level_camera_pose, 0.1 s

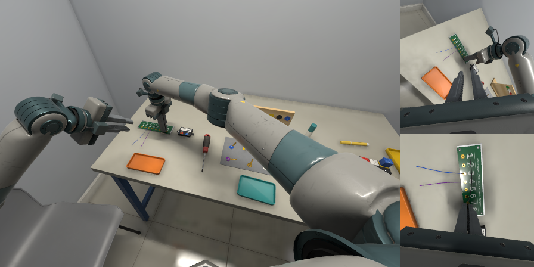R -183 614 625, 0 100 1, 48 -1 88, 3. L -263 427 454, 31 69 65, 52 -70 50, 20. Camera 1442, 0 72 69, 100 0 0
R454653406500600501548499588003 L434607364531569565552430550020

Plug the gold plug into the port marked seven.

R454654406500600501548499588000 L434607363531569565552430550020
